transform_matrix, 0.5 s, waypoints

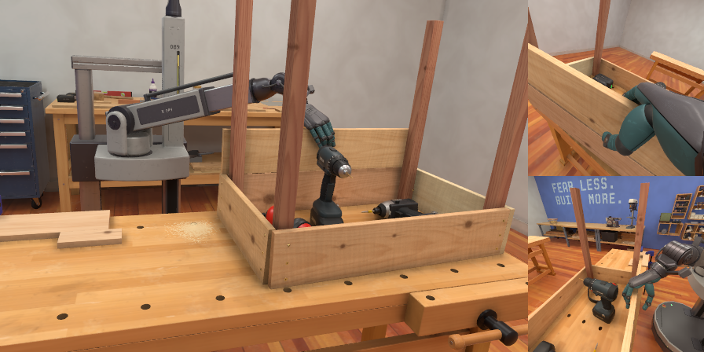R 514 597 224, -3 40 -92, 97 24 8, 44, tips 16 20 122, 21 80 123, 4 78 123, -13 79 120, -28 83 106. Camera 1711 -1 508, -91 30 -30, 30 95 7
matrix: -0.252 0.967 -0.027 0.514 0.885 0.242 0.397 0.597 0.390 0.076 -0.917 0.224; gripper: 0.044; thumb: 0.016 0.020 0.122; index: 0.021 0.080 0.123; middle: 0.004 0.078 0.123; ring: -0.013 0.079 0.120; little: -0.028 0.083 0.106

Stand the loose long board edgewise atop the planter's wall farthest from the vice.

matrix: -0.251 0.968 -0.027 0.514 0.884 0.241 0.400 0.597 0.393 0.076 -0.916 0.266; gripper: 0.043; thumb: 0.015 0.019 0.122; index: 0.021 0.077 0.123; middle: 0.004 0.077 0.123; ring: -0.013 0.077 0.120; little: -0.028 0.079 0.107
